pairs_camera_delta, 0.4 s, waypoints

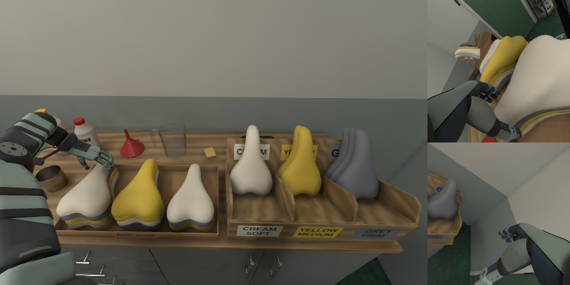R 532 78 224, 1 75 66, 74 -45 50, 81, tips 13 -10 103, 18 89 104, 3 90 105, -11 90 102. L -419 91 703, 1 69 72, -100 0 2, 70, tips 13 2 104, 18 -81 105, 4 -81 105, -11 -81 102. Base. Head 23 41. Camera 1547, 0 -75 -66

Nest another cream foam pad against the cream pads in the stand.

R: rotation rx=+0.0 ry=-0.1 rz=+0.0 | L: position x=+0 y=+11 z=+8 rotation rx=+0.4 ry=+0.4 rz=-0.4 grip=-7 thumb thumb_x=+0 thumb_y=-4 thumb_z=+0 index index_x=+0 index_y=+4 index_z=+0 middle middle_x=+0 middle_y=+3 middle_z=+1 ring ring_x=+0 ring_y=+3 ring_z=+0 | base forward=+0 left=+0 turn_left=+0.0
